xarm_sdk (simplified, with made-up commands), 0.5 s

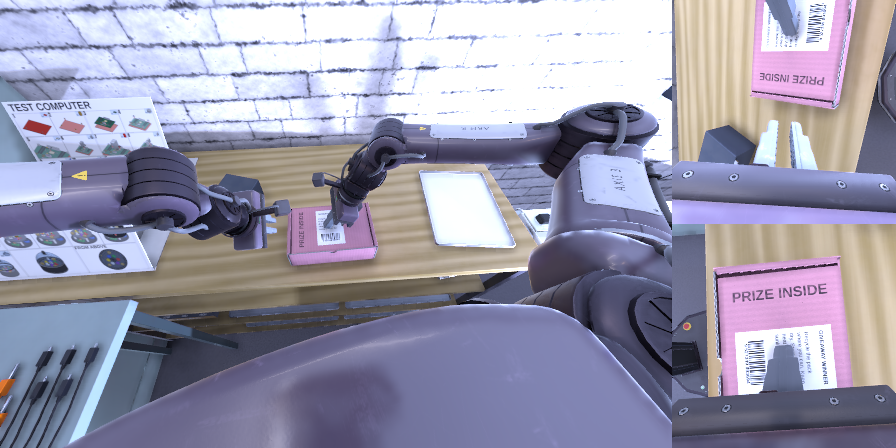R 463 -110 89, 10 41 -90, 98 -21 1, 0. L 451 35 162, 40 -28 -87, -87 18 -46, 13. Base. Head -18 56. Camera 122 -22 610, 53 -17 -83, -31 -95 0
right.set_servo_cartesian([462.7, -109.9, 89.3, 179.6, -25.2, 77.8])
right.set_gripper_position(0)
left.set_servo_cartesian([451.4, 35.1, 162.5, -152.4, -9.7, -106.7])
left.set_gripper_position(102)
base.move(0.0, 0.0, 0.0)
head.move(-18.0, 55.9)

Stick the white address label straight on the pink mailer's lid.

right.set_servo_cartesian([428.2, -103.2, 100.3, 180.0, -24.9, 77.7])
right.set_gripper_position(1)
left.set_servo_cartesian([479.6, 89.8, 172.3, -159.3, -13.8, -107.6])
base.move(0.0, 0.1, 0.0)
